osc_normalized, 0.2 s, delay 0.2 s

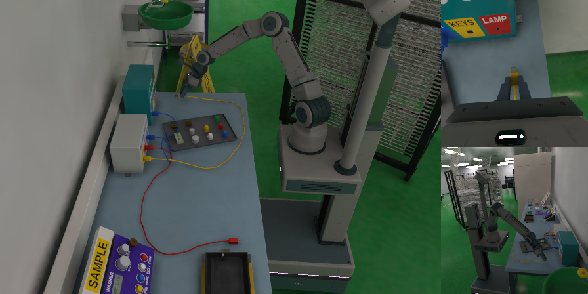R 624 -292 43, 50 4 -87, 7 -100 0, 16. Base. Camera 386 1335 1052, 2 -78 -63, -100 -5 3

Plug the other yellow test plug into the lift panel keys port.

[0.127, 0.242, 0.033, 0.000, 0.000, 0.000, 1.00, 0.000, 0.000, 0.000]
